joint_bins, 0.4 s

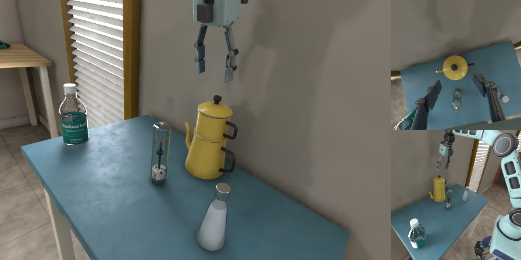R joints 9 30 -3 58 2 78 -2, 648 -116 346, 24 -4 -97, -17 -99 0, 85. Torso joints 420. Base. Camera 97 -380 468, 79 42 -45, 53 -84 14

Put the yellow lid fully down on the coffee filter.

127 114 128 142 127 127 128 255 128 128 128 128
